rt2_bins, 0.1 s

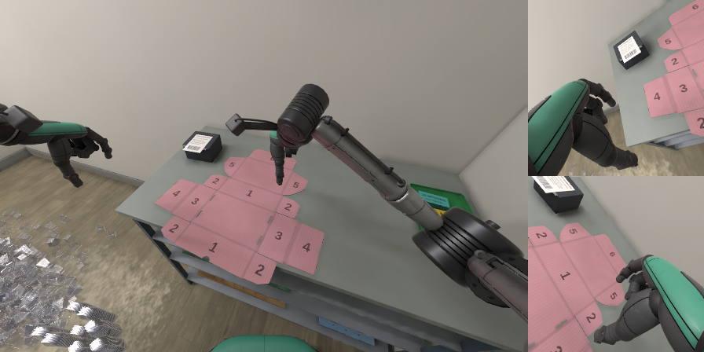R 487 -31 206, 0 0 -100, 100 8 0, 54, tips 15 -3 125, 16 89 124, 6 44 74, -10 40 67, -21 39 60. L 448 395 237, 0 -1 -100, -99 14 0, 54, tips 15 2 124, 15 -89 123, 6 -44 75, -10 -40 66, -22 -39 60. Base. Head 0 40. Camera 117 1 533, 71 0 -70, 1 -100 0

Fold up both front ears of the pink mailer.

0 122 129 124 129 127 136 147 128 131 124 129 124 124 128 128 128 128 128 128 128 128 128 128 125 124 127 127 113 148 128 125 123 129 132 123 128 128 128 128 128 128 128 128 128 128 128 128 128 128
